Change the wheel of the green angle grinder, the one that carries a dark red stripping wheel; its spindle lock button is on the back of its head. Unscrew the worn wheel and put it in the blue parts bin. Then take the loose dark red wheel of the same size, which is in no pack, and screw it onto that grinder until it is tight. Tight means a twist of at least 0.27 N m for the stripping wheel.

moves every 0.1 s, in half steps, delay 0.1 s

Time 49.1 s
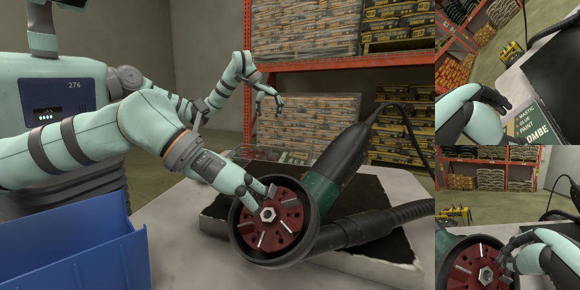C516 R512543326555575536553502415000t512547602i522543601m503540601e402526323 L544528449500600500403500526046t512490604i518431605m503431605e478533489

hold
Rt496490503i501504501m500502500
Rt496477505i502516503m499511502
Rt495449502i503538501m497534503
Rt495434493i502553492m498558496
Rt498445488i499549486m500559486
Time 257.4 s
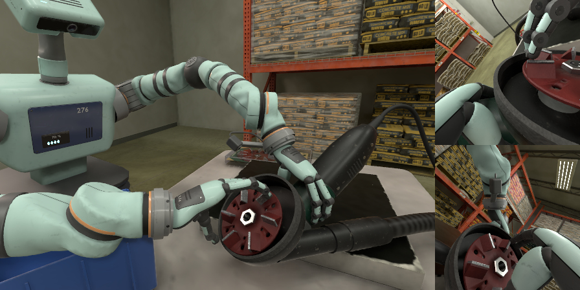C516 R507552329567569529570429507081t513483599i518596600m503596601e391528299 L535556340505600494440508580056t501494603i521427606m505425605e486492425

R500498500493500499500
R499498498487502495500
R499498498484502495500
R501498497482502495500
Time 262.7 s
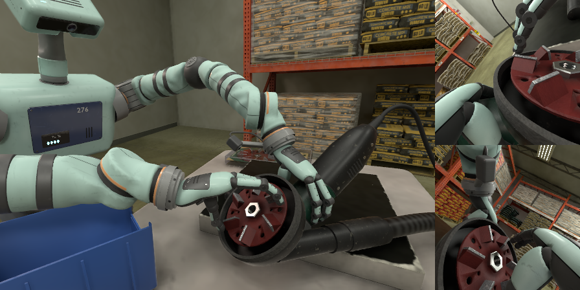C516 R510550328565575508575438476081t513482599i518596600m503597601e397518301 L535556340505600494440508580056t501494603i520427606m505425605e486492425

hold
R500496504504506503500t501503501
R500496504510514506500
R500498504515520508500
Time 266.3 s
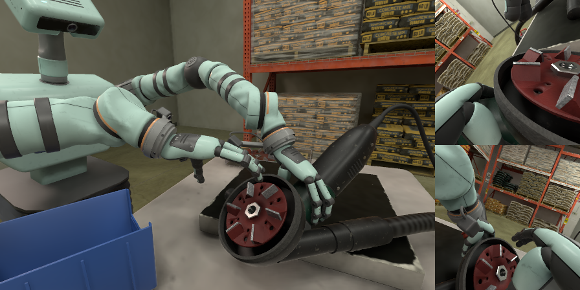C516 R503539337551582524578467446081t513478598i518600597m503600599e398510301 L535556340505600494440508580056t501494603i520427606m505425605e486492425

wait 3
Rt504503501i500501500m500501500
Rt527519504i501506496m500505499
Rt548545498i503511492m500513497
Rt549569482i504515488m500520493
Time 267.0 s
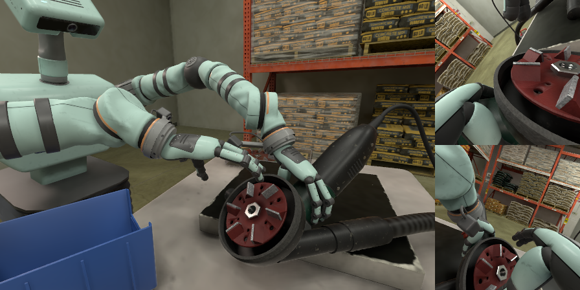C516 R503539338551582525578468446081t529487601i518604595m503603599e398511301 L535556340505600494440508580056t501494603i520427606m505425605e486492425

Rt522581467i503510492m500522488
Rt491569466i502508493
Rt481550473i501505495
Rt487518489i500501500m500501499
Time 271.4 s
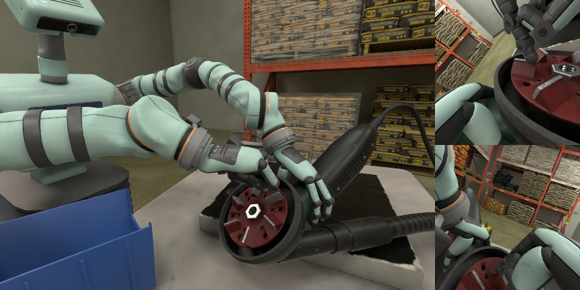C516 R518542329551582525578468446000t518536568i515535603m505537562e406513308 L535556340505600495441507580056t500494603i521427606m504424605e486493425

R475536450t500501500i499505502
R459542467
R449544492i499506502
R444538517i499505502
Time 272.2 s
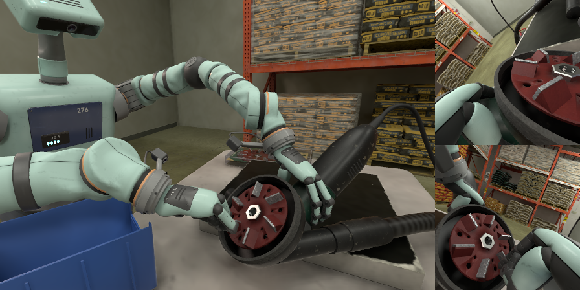C516 R502555326552582524577467446000t518537568i514543606m505537562e392523299 L535556340505600495441507580056t500494603i521427606m504425606e486492425

R511472568i499500500
R532462556i500501500
R537464539i500501500
R532472524i500501500
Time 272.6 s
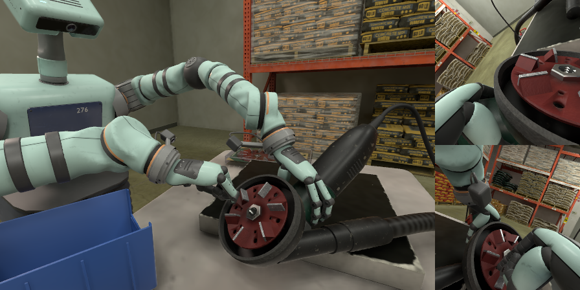C516 R505548339552582524577467446000t518537568i514541605m505537562e398522303 L535556340505600495441507580056t500494603i521427606m504425606e486493425

R521486514i500499500
R510496511
R505500511i500499500
hold
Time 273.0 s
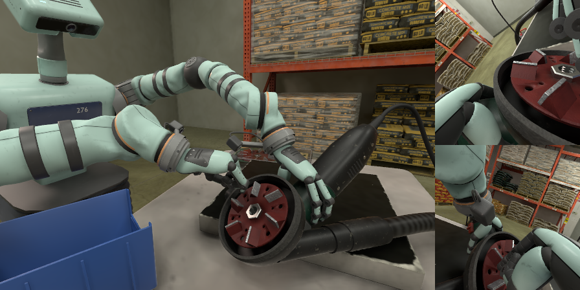C516 R508545340552582524577467446000t518537568i514540605m505537562e402520305 L535556340505600495441508580056t500494603i521427606m504425605e486492425

hold
R511494508i500501500
R521486505e517486512
R532482493
R537480480i499502501
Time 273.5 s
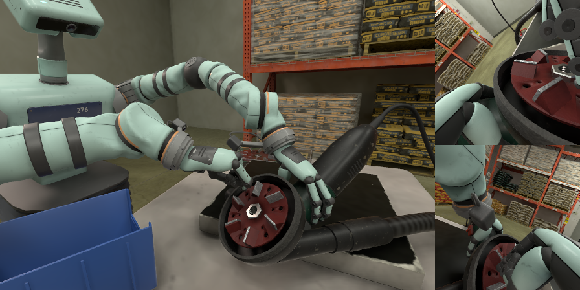C516 R510544340552582525578467446000t518537568i515538604m505537562e403518306 L535556340505600494441508580056t500494603i521427606m504425605e486493425

R537488462i499503501
R531498445
R514512437i499506502
R497524439i498509503
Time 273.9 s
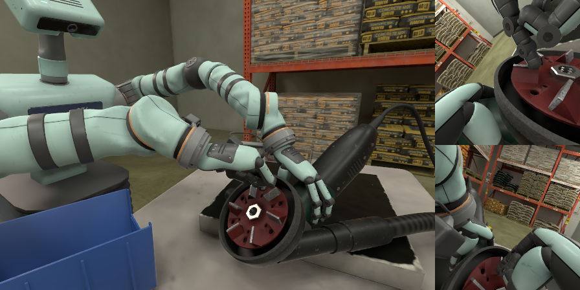C516 R517542331551582525578468446000t518537568i515535603m505537562e406516308 L535556340505600495441507580056t500494603i521427606m504425605e486493425

R475536450
R459542467i498508503e465522475
R450544489i499506502e461526475
R445540511i499505501e461530479
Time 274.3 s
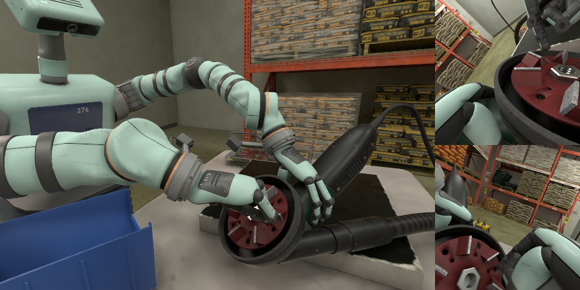C516 R513549320552582525578467446000t518537568i514542605m505537562e400519303 L535556340505600495441507580056t500494603i521427606m504425605e486492424

R447530537i500501500e469530486
R457518557e484526495
R473500567i500499500
R489486572
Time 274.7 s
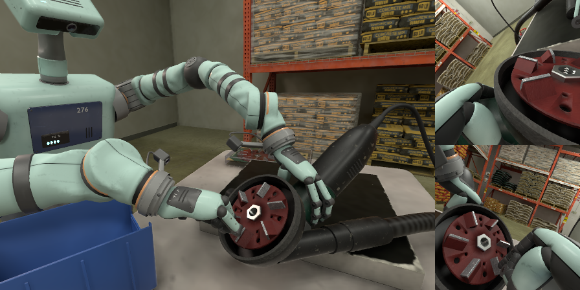C516 R502555326552582524577467446000t518537568i514544606m505537562e392525300 L535556340505600495441507580056t500494603i521427606m504425605e486492425

R512470570i500499500
R531460558i500498499
R545458536
R553458516i500499500
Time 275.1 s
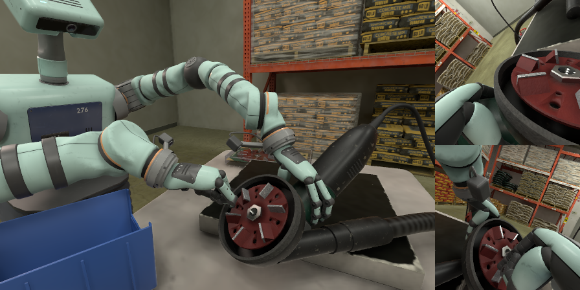C516 R504549338552582524577467446000t518537568i514542605m505537562e398524303 L535556340505600495441507580056t500494603i521427606m504425605e486493425

R556464492e540470527
R553474472i500501500e531474522
R540488451i499502501e518486513
R526502440i499504502e504496504
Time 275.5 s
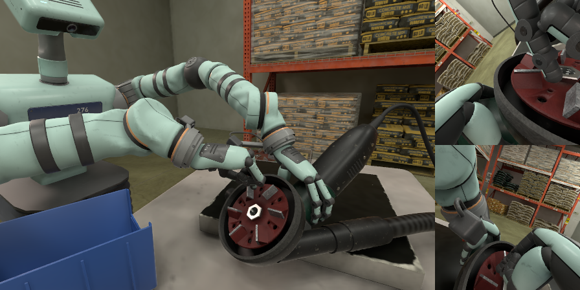C516 R514543337551582525578468446000t518537568i515536603m505537562e406518308 L535556340505600495441508580056t500494603i521427606m504424605e486493425

R505518437i499506502
R485532443
R466542459i499505502
R452544479i499505502
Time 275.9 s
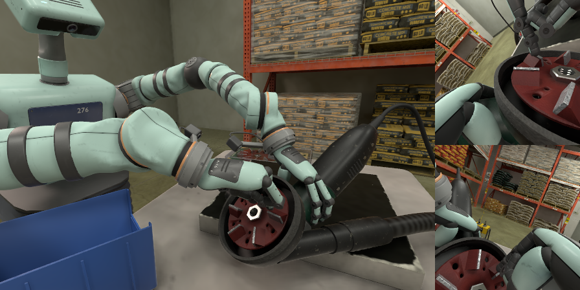C516 R517546323552582525578468446000t518537568i515537604m505537562e404518306 L535556340505600495441507580056t500494603i521427606m504425605e486492425

R446540504i499506502
R444534528i499505501
R452524548
R465508564e493518499
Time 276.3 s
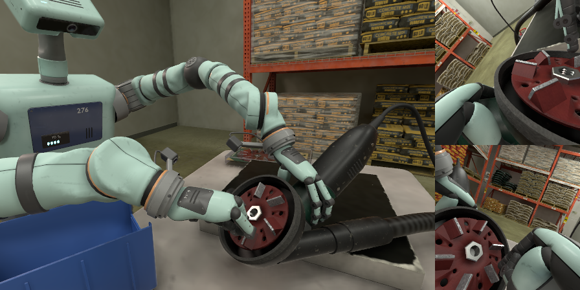C516 R507553321552582525577467446000t518537568i514543606m505537562e394525301 L535556340505600495441507580056t500494603i521427606m504425605e486492425

R482492571e513506509
R501478573e529498519
R522466563i499502501
R535460548
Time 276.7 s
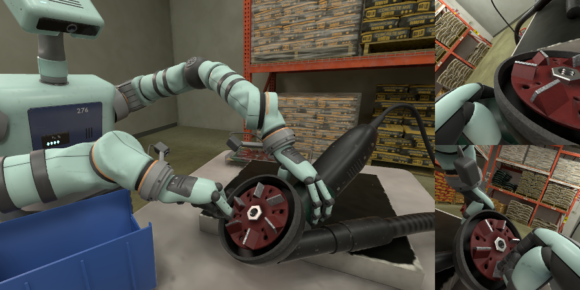C516 R502553335552582524577467446000t518537568i514541605m505537562e395527302 L535556340505600495441507580056t500494603i521427606m504425606e486492425

R533468531i500502501
R527480518
R517490512
Ri499500500
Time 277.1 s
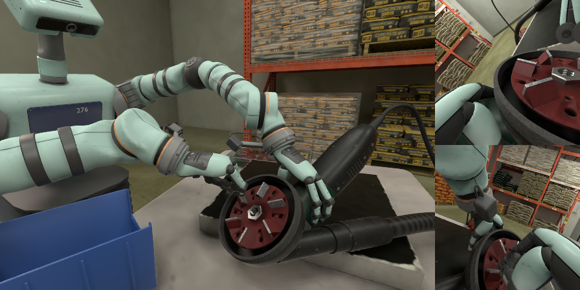C516 R508546340552582524577467446000t518537568i514542605m505537562e402523306 L535556340505600495441507580056t500494603i521427606m504425605e486493425

Ri499500500
Ri500499500
hold
R511496508
R521490505
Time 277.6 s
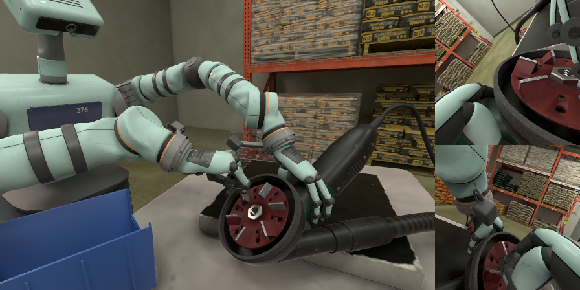C516 R508546340552582524577467446000t518537568i514541605m505537562e402523306 L535556340505600495441508580056t500494603i521427606m504425605e486493425

R531484496
R538482481
R538488463
R531496446i499506502
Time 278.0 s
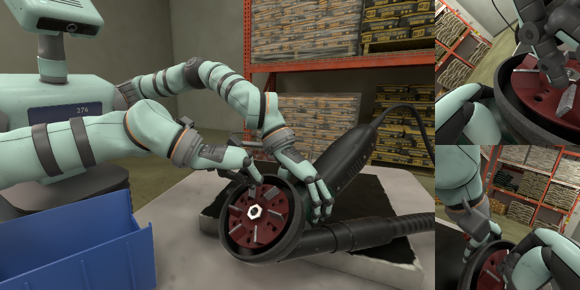C516 R513543338551582525578468446000t518537568i515536603m505537562e406521308 L535556341505600494441508580056t500494603i521427606m504425605e486493425

R515512437i499507503e499496498
R497526439i499508503e486504489
R475538450
R462544468i499507502
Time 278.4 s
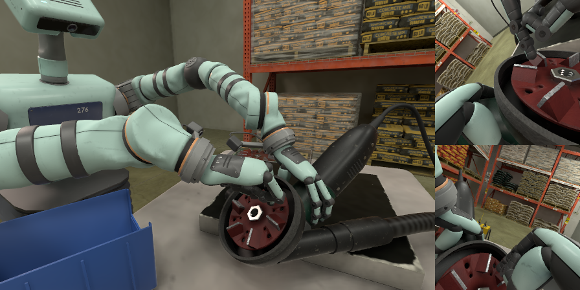C516 R518544326551582525578468446000t518537568i515537604m505537562e405519307 L535556340505600495441507580056t500494603i521427606m504425605e486493424

R452544488
R447540511i499504501
R448530535i499504501
R455518554i499503501
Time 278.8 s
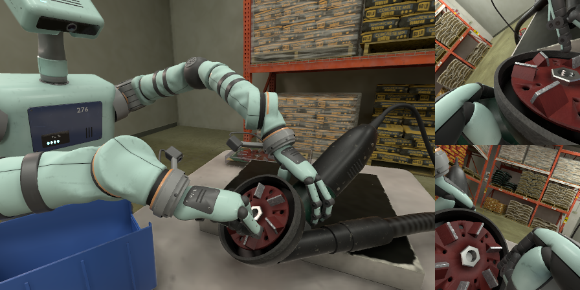C516 R508554321552582525577467446000t518537568i514542605m505537562e395526302 L535556340505600495441507580056t500494603i521427606m504425605e486492425

R470502566i499502500
R487488573i499500500e517506512
R510474569i499501500e537492520
R528464560i499501500
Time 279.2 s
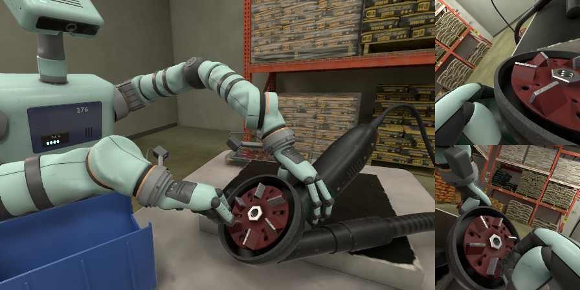C516 R501555333552582524577467446000t518537568i514544605m505537562e393530302 L535556340505600495441507580056t500494603i521427606m504425605e486493425

R543458541i499500500
R553458521
R556464497i499501500
R553472476
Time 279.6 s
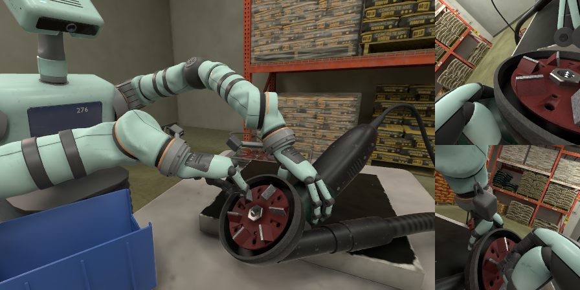C516 R509546340552582524577467446000t518537568i514540605m505537562e403525307 L535556340505600495441507580056t500494603i521427606m504425605e486493425

R543486456i499503501
R530498443i499504502
R509514437i499505502e495496494
R491528442i499506502
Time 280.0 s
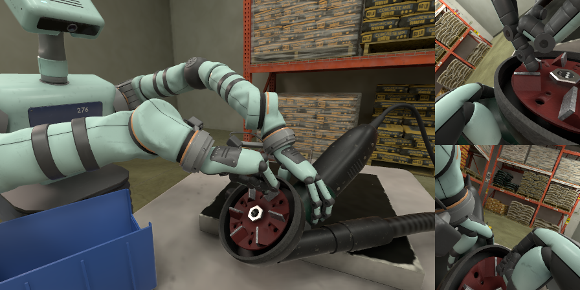C516 R518543332551582525578468446000t518537568i515536603m505537562e407521309 L535556340505600495441507580056t500494603i521427606m504425605e486493425

R472538456i499506502
R457544472
R446542495i499506502
R444538519
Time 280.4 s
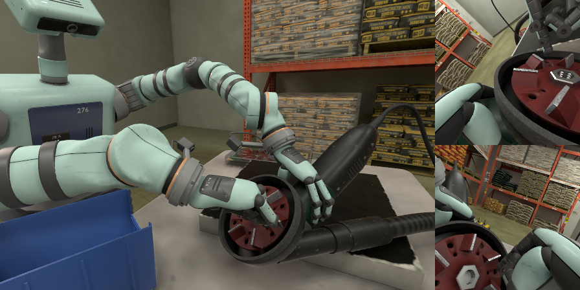C516 R513550320552582525578467446000t518537568i514540605m505537562e400524304 L535556340505600495441507580056t500494603i521427606m504425605e486492425

R449528541
R459516556i499501500
R476506550
R490498538i500499500e507502505
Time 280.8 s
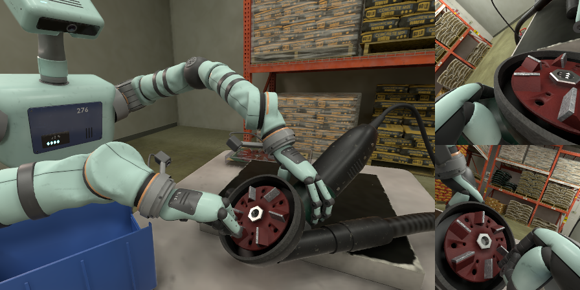C516 R503556325552582524577467446000t518537568i514546606m505537562e392531301 L535556340505600495441507580056t500494603i521427606m504425605e486492425

R495498522i500498499
Ri500498499
Ri500499500
Ri500496499
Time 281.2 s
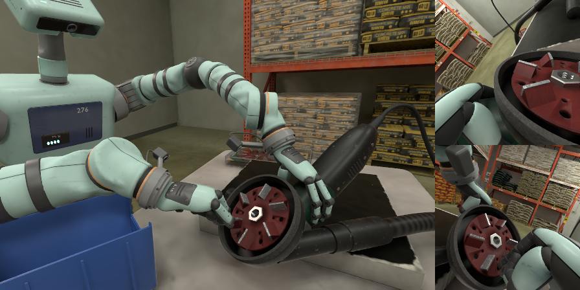C516 R501556331552582524577467446000t518537568i514544606m505537562e392531301 L535556340505600495441507580056t500494603i521427606m504425605e486493425

R500500509 Li496528494m500518497
R500498518i501495498
R501494529
R508486538i500496499
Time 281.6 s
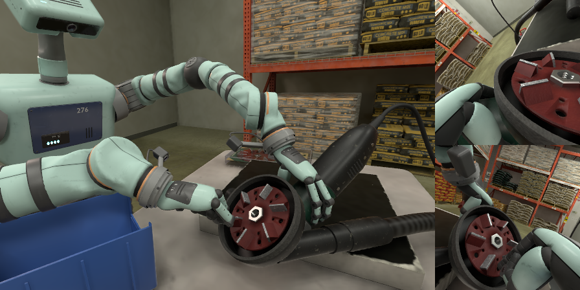C516 R501556332552582525577467446000t518537568i514542605m505537562e393531302 L535556340505600495441507580056t500494603i520427606m505425605e486492425

R515476544i500496499
R525470541i500498499
R535466534
R541464520
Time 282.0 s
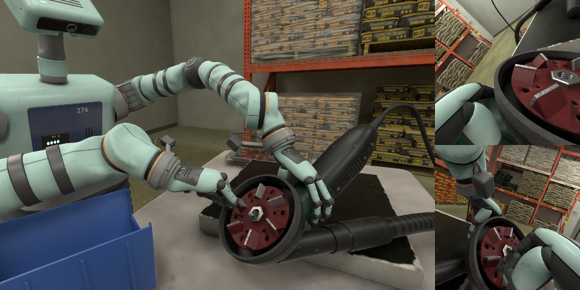C516 R503552338552582525577467446000t518537568i515538604m505537562e398530305 L535556340505600495440507580056t500494603i520427606m505425605e486493425

R545466505i499503501
R543470488i499504501
R541478475i499505502e523474515
R535488463
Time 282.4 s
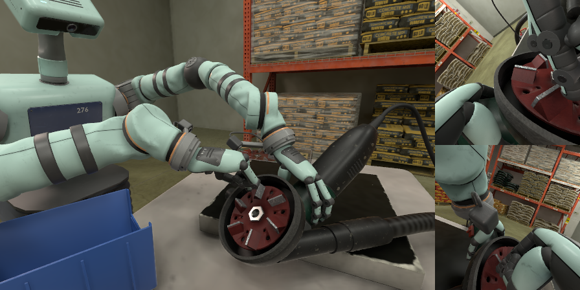C516 R513544339551582525578468446000t518536568i515535603m505537562e405525309 L535556340505600495441507580056t500494603i520427606m505425605e486493425

R527496455i499507502
R516502461
R506504472i498508503
R503504487i498508502
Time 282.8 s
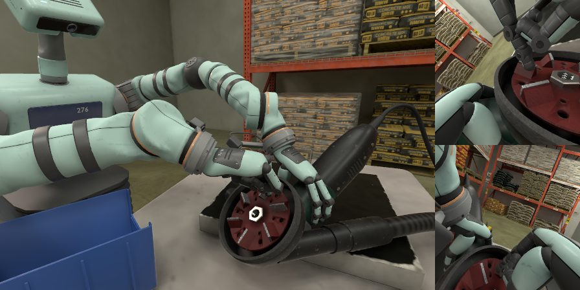C516 R519543330551582525578468446000t518537568i515536603m505537562e407522310 L535556340505600495441507580056t500494603i520427606m505425605e486493425

hold
Ri499506502
hold
R498500501
R495494498i498508502
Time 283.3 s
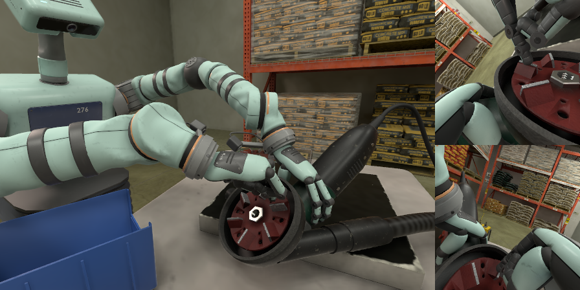C516 R519543328552582525578467446000t518537568i515537604m505537562e407522310 L535556340505600495441507580056t500494603i520427606m505425605e486493425

R489488496i498508502
R481482498496496497500i499504501
R473484500494490492500i500499500
R471492501490484489500
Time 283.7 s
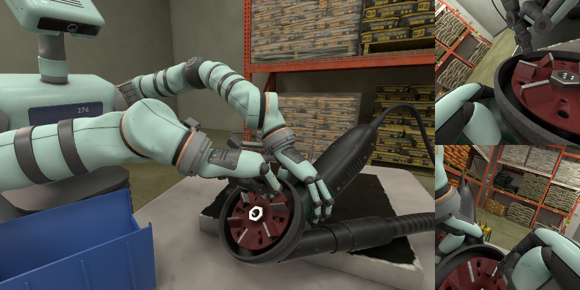C516 R517541327552582525578465448000t518537568i514542605m505537562e405521308 L535556340505600495441508580056t500494603i520427606m505425605e486492425

R473500504488480486500
R474504506488478484500
R474506506488478486500
R477506507489480487500
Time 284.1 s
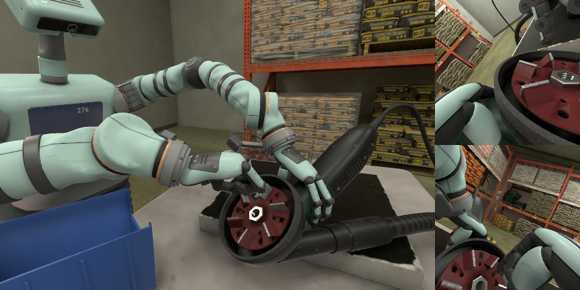C516 R512542328557578525580454462000t518537568i514540605m505537562e397524303 L535556340505600495440507580056t500494603i520427606m505425605e486492425

R481506507491482487500
R485504505493486490500
R487504504494490492500
R491500504496492496500
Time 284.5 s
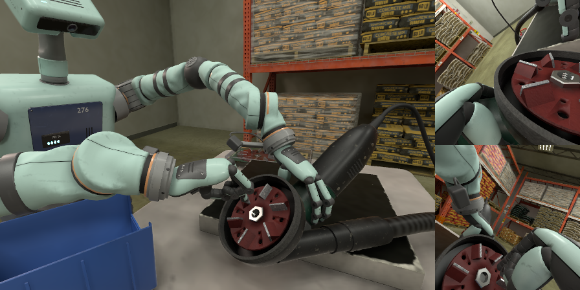C516 R507543328561575528579444477000t518537568i514540605m505537562e392526300 L535556340505600495440507580056t500494603i520427606m505425605e486492425

R496500504498494496500
hold
R497498504
hold
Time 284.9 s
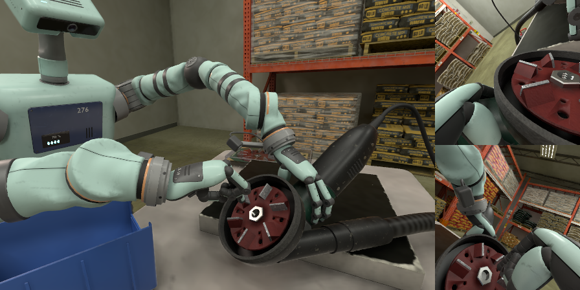C516 R507544329562573529579442480000t518537568i514540605m505537562e391527299 L535556340505600495440507580056t500494603i520427606m505425605e486492425

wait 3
R499498503
hold
Lt520452485m498518496
hold
hold
Rt499500502i500504501m500500501
Rt498496518i498522503m499503510
Rt497478533i499547499m498523530
Rt497453530i503558488m498555532
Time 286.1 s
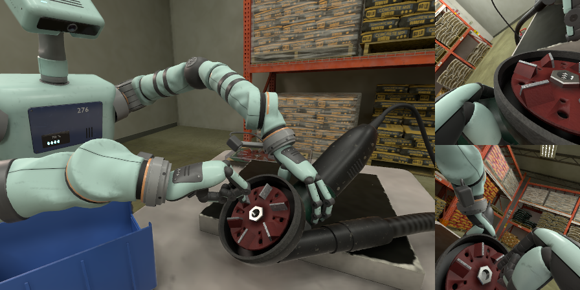C516 R506544329562573529579442480000t517537572i514546606m505537565e390527299 L535556340505600495441507580056t500494603i520427605m504425605e486492425

Rt495437506i502545485m499567517
Ri504524487m500550500
Rt498473487i503512491m500525494
Rt501490492i502506495m500511495
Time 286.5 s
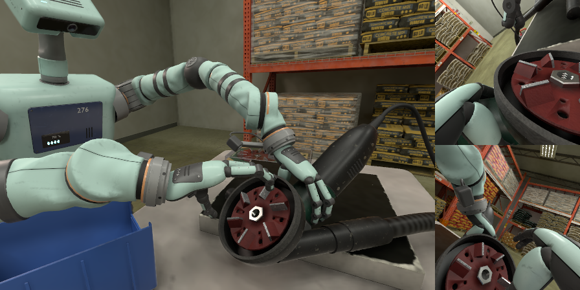C516 R506544329562573529579442480081t513486601i515602596m503594597e390527299 L535556340505600495441507580056t500494603i520427605m504425605e486492425

Rt501496495
Re506480499
Re509458496
Re512448496
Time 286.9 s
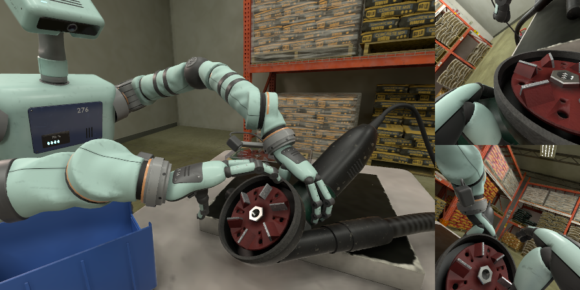C516 R506544329561573529579442480081t513469589i518610590m503611591e390526299 L535556340505600495441507580056t500494603i520427605m504425605e486492425

Re511450499
R499496503498500501500e513454503
Re513458505
Re512464505
